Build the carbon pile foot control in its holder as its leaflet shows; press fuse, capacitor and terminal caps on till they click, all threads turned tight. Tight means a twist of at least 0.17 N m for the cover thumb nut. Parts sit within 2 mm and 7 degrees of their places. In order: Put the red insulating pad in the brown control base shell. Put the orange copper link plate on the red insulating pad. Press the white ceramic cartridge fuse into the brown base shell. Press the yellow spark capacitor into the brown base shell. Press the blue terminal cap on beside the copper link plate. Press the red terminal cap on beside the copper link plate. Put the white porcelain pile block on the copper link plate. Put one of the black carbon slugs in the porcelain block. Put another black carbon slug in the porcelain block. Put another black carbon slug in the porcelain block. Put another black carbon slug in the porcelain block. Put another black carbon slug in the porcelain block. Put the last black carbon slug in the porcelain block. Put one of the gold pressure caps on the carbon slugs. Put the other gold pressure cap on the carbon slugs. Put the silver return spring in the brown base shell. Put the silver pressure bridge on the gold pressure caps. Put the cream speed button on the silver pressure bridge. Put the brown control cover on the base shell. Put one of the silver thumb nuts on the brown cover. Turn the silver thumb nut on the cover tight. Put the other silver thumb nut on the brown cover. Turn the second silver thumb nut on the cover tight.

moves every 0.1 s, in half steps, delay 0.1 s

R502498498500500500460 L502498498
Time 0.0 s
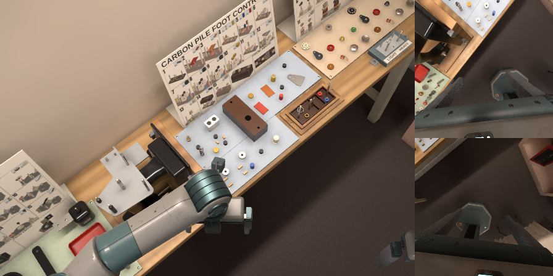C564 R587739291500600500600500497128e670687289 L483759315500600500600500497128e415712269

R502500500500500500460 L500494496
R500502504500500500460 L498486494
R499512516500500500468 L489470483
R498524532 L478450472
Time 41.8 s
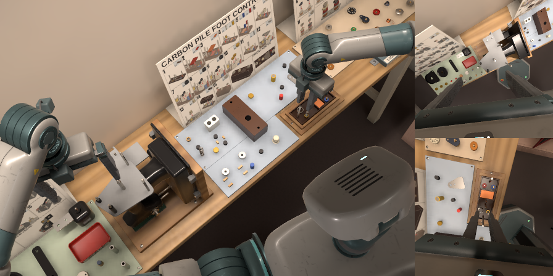C564 R547795423500600500571499429028e631725422 L415715328500600500594500534128e389688258

R437490597500416500500
R428508610500406502500
R426524614500404502500
R432538605502408502500
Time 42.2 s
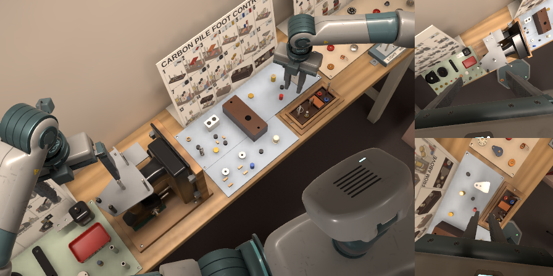C564 R538794436501600499593499462028e622723424 L415715328500600500594500534128e389688258

R441544593502418502500
R459538567504438502500
R475526542504460502500
hold
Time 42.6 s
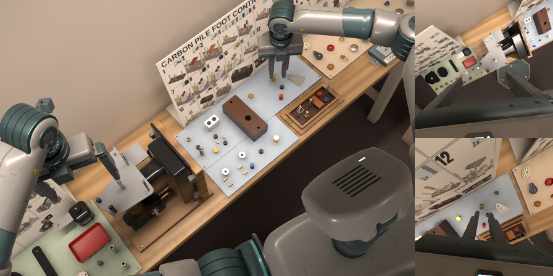C564 R528800453500600499599500511028e607727426 L415715328500600500594500534128e389688258

R497506508502490500500
hold
hold
hold
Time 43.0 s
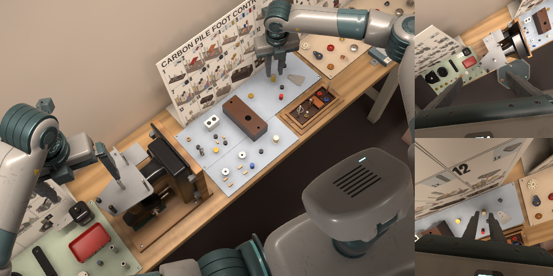C564 R526802455501600499598500518028e606728426 L415715328500600500594500534128e389688258

hold
hold
R502504498
R502510498
R502524498500500502500
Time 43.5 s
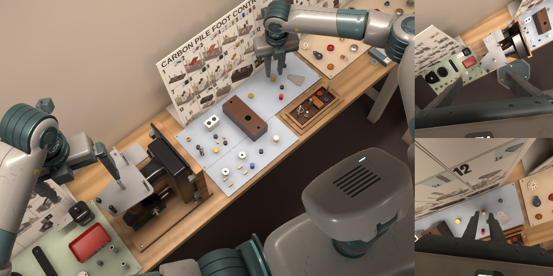C564 R526802455501600500598499518028e606728426 L415715328500600500594500534128e389688258

R502534500
R504534500
R502526500
hold
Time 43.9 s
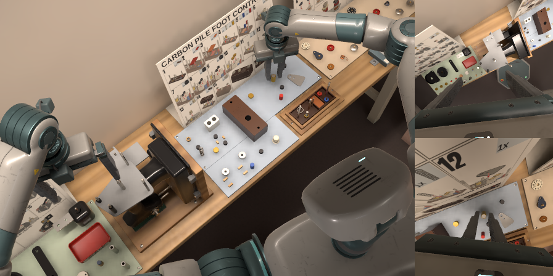C564 R526807455500600500598500518028e606731425 L415715328500600500594500534128e389688258

hold
hold
hold
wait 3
R502498498500500500472
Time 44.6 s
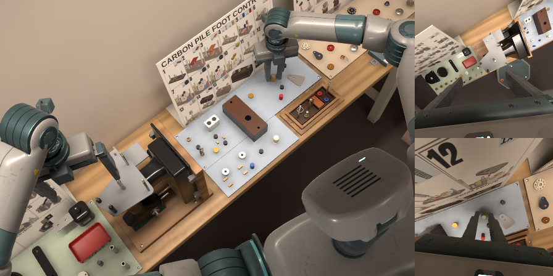C564 R526808455500600500598500518028e606732425 L415715328500600500594500534128e389688258

hold
hold
hold
R506494496500504500500
R507484491500510500500
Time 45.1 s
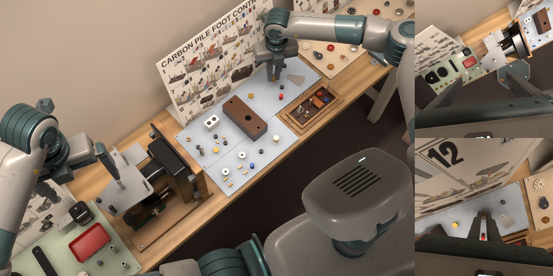C564 R526808454500600500599500517014e606732425 L415715328500600500594500534128e389688258

R518464477500526500500
R531440454500546500500
R547422428500568500500
R561414407500586500500
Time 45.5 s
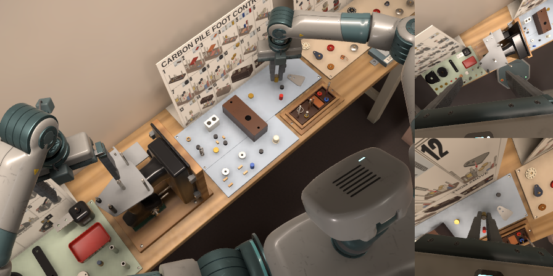C564 R529803450500600500600500501014e609729425 L415715328500600500594500534128e389688258

R570426394498598500500
R576452390498602500500
R571482398496596500500
R558510413496582500500
